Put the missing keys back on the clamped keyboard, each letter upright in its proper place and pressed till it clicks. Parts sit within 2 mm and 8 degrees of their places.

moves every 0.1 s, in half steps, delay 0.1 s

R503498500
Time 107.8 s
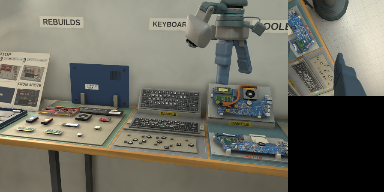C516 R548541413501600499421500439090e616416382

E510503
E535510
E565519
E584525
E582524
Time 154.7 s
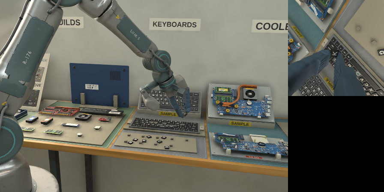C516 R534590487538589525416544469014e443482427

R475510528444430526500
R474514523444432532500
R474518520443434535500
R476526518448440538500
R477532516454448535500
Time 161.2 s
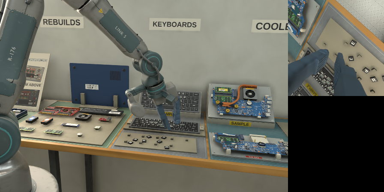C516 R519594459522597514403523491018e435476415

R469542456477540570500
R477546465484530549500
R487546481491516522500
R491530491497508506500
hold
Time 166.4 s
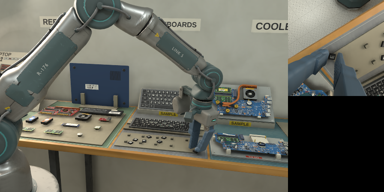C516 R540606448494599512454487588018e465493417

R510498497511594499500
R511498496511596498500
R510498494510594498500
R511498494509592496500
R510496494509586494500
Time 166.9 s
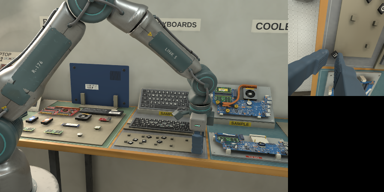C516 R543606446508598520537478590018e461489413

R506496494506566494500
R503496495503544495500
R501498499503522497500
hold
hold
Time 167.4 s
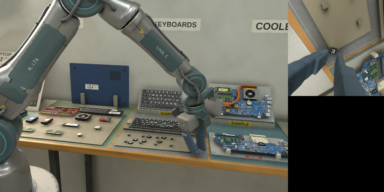C516 R545606445522596517577472558018e457486414

R497496500500500500500
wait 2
R497500500
R499504502499502502500
R499508502
R497510500
R496510499
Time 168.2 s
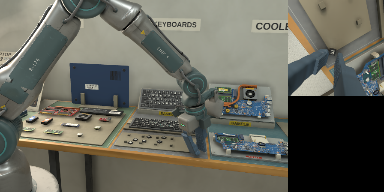C516 R546607446522596516578473557018e458487414

R496508499
hold
hold
hold
R498498499498500499494
hold
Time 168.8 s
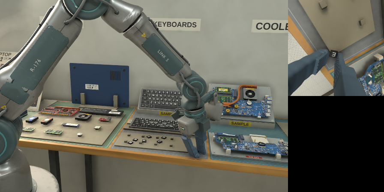C516 R545609446522596516578473557018e459488414

hold
hold
R497494500
R497488500
R497480500
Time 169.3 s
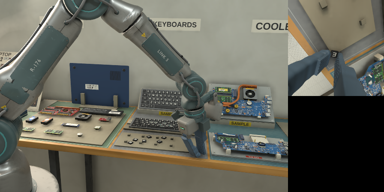C516 R545609446522596515578473557014e459488414

R498474499
R498476499
hold
hold
R497498500
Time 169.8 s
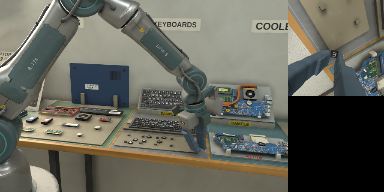C516 R545605446522596515578473557014e457486414

hold
R496484502501498498500
R494464508501492498500
R492448521497478490500
R486444540491460475500
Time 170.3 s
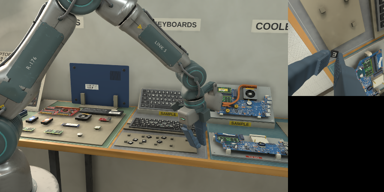C516 R545600447523596517574472561014e455485413

R483448556488446463500
R478458566484436454500
R475470570482432453500
R470478571480432458500
R464484574477432466500
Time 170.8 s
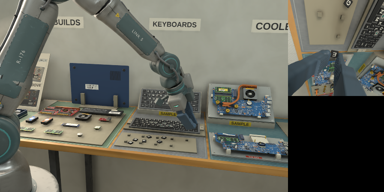C516 R539589465547585524511467594014e439477416

R461490577472430473500
R457492578471430477500
R452494580471432481500
R449494581471434481500
R445498581474436485500
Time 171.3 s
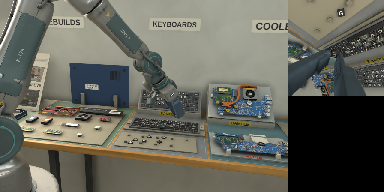C516 R528588487547582532446498584014e435477422

R444502578472438499500
R440508572466442521500
R442514564462444541500
R441520555463448555500
R443528546468452562500
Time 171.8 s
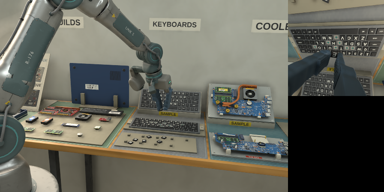C516 R514590504516596525412502547014e439481431

R447538538475456565500
R459544527483466551500
R476548516492480530500
R487534505499490511500
R494514499
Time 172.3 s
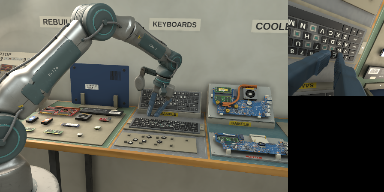C516 R504602513470595506407470520014e458503449

hold
hold
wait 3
R500498500
hold
hold
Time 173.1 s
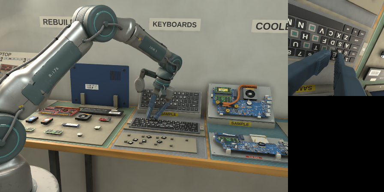C516 R504603513470595506407469519014e458503449

R498498498
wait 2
R497500496
R495502497
R495504497
R498508498
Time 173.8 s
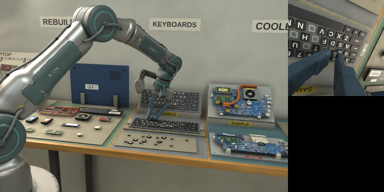C516 R504604512470595506407470519014e458503449

R498508498
R498504498
R498500498
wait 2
R498498498500500500504
hold
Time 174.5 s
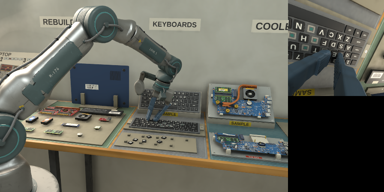C516 R504605512470595506407469520014e458504450

hold
hold
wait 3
R500494500
R502492500
R506492499505502487500
